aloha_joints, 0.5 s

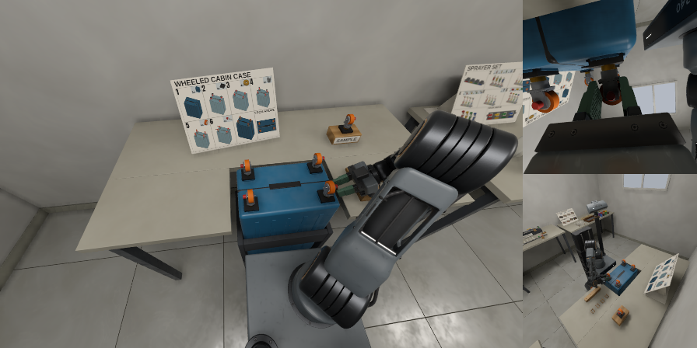R joints 46 27 114 35 92 25, 342 -136 84, -3 87 -49, -100 -4 0, 31. Torso joints 389. Base. Head -5 52. Camera 15 159 609, 61 -6 -79, -9 -100 0
[0.806, 0.474, 1.985, 0.617, 1.597, 0.431, 0.33, 0.389, 0.000, 0.000, 0.000, -0.092, 0.908]

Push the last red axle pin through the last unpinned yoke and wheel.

[0.818, 0.413, 1.953, 0.611, 1.672, 0.475, 0.53, 0.389, 0.000, 0.000, 0.000, -0.094, 0.908]
